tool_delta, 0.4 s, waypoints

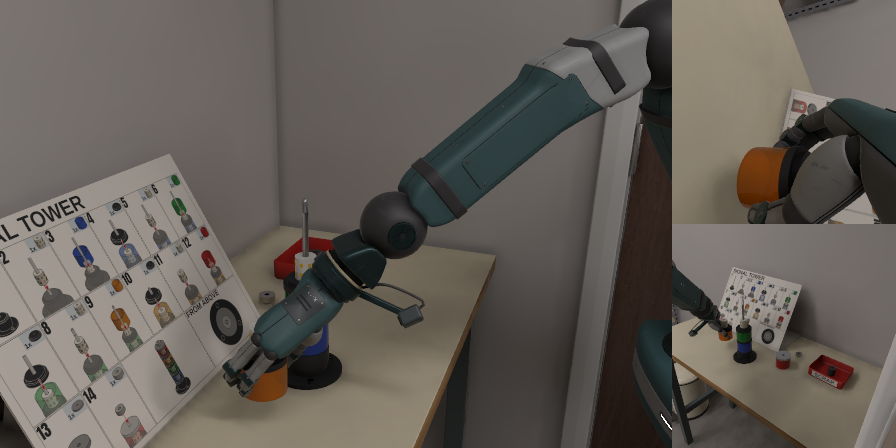R -86 437 693, -39 84 38, -69 0 -72, 51, tips 16 12 124, 24 78 125, 6 78 125. Camera 506, 0 34 94, 100 0 0

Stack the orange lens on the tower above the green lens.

R411458391504500506485t501517498i499491499m500491498
